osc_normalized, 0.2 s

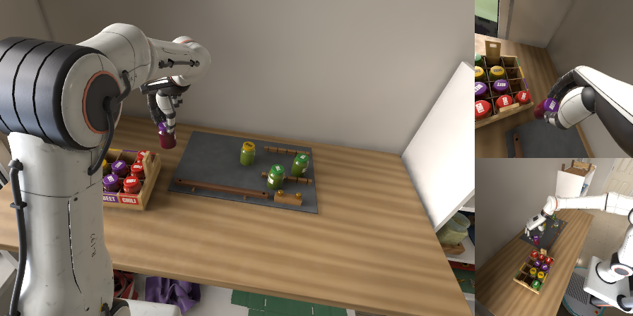R 668 51 212, 0 0 -100, 74 68 0, 34, tips 21 38 176, 34 92 178, 9 94 177, -15 61 80, -31 59 72. Base. Camera -43 -206 743, 74 2 -67, 9 -99 7

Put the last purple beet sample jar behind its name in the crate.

[-0.064, 0.282, -0.005, -0.007, -0.006, 0.048, 0.71, 0.000, 0.000, 0.000, 0.000, 0.000, 0.000, 0.000, 0.000, 0.000, 0.000, 0.000, 0.000, 0.000, 0.000, 0.000, 0.000, 0.000, 0.000]
